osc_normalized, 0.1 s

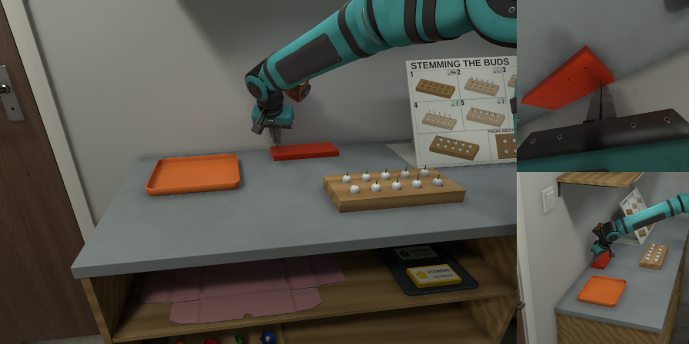R 900 -7 839, 38 -33 -86, 66 75 0, 1. Camera 107 411 1155, 82 -37 -43, -42 -91 -3

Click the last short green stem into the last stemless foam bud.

[-0.042, -0.004, 0.073, 0.000, 0.000, 0.000, 0.99]
